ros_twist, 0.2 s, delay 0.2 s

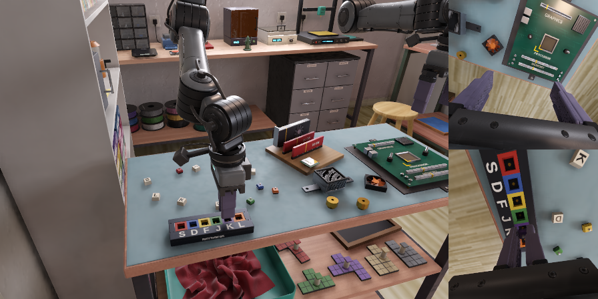R 476 -385 50, 1 0 -100, -97 22 -1, 13. L 524 139 217, 0 0 -100, 0 100 0, 94. Base. Camera 908 -599 472, -78 38 -50, 43 90 0

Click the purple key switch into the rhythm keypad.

right_twist: {linear: {x: 0.002, y: 0.001, z: -0.020}, angular: {x: 0.00, y: 0.00, z: 0.00}}
right_gripper: {position: 0.000}
left_twist: {linear: {x: 0.000, y: 0.000, z: 0.000}, angular: {x: 0.00, y: 0.00, z: 0.00}}
left_gripper: {position: 0.094}
cmd_vel: {linear: {x: 0.000, y: 0.000}, angular: {z: 0.00}}
